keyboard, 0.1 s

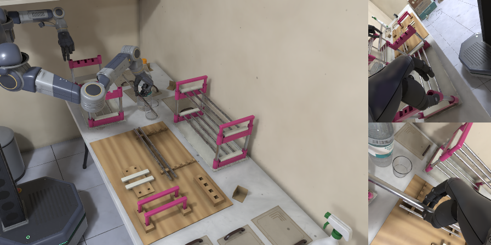R -166 874 1359, -27 95 -15, 83 31 46, 9, tips 15 33 124, 24 57 126, 6 58 125, -10 43 55, -22 42 51. L -633 885 1732, 0 100 0, -45 -1 89, 38, tips 15 -20 125, 24 -73 126, 6 -73 125, -10 -40 66, -22 -39 60. Base. Camera 1868, 4 61 79, 100 -6 0

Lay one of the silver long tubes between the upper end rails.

R> a16 r4 w18 x9 L> x1
